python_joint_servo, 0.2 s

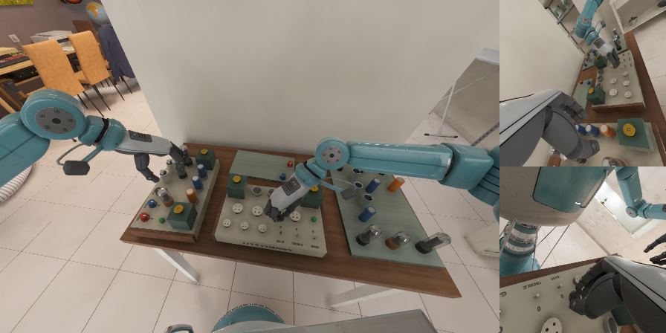R joints 83 51 -93 115 104 -55 -51, 368 -124 101, 0 0 -100, -26 97 0, 16, tips 16 30 125, 21 62 125, 4 60 126. L joints 70 53 -53 113 88 -73 -11, 460 175 215, 1 1 -100, -43 90 0, 45, tips 15 -17 124, 21 -77 125, 4 -77 125. Torso joints 315. Base. Head -6 47. Camera 145 -9 551, 68 -7 -73, -11 -99 0
right.servo_j([1.456, 0.892, -1.621, 2.007, 1.823, -0.959, -0.882])
right.gripper.move(0.016)
right.move_thumb(0.016, 0.030, 0.125)
right.move_index(0.021, 0.062, 0.125)
right.move_middle(0.004, 0.060, 0.126)
left.servo_j([1.221, 0.932, -0.920, 1.981, 1.529, -1.282, -0.192])
left.gripper.move(0.045)
left.move_thumb(0.015, -0.017, 0.124)
left.move_index(0.021, -0.077, 0.125)
left.move_middle(0.004, -0.077, 0.125)
torso.move(0.315)
base.move(0.000, 0.000, 0.000)
head.move(-0.108, 0.812)

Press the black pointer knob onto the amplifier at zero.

right.servo_j([1.432, 0.877, -1.624, 2.030, 1.843, -1.009, -1.000])
right.gripper.move(0.000)
right.move_thumb(0.016, 0.041, 0.122)
right.move_index(0.020, 0.056, 0.123)
right.move_middle(0.005, 0.053, 0.123)
left.move_thumb(0.016, -0.017, 0.124)
